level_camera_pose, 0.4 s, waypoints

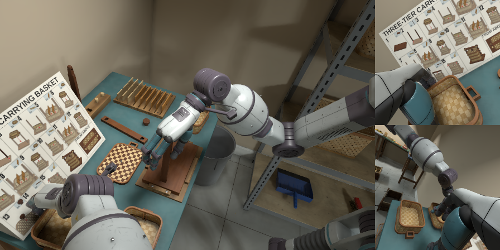R 21 596 467, -20 96 -20, -70 -29 -66, 67, tips 21 14 153, 30 102 155, 6 101 155. L -239 727 341, 0 100 2, 96 0 -28, 119, tips 23 24 147, 30 -117 154, 6 -115 154. Base. Camera 795, 10 69 71, 99 -15 0
R505649367480596480430471434067t500500500i500500500m500500500 L440682335500600502596500472119t500500500i500500500m500500500 B500500500

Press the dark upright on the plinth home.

R505628367478595479431469435037t501515500i500482500m500482500 L457668332507599511591498458105t498495501i501502500m500513499
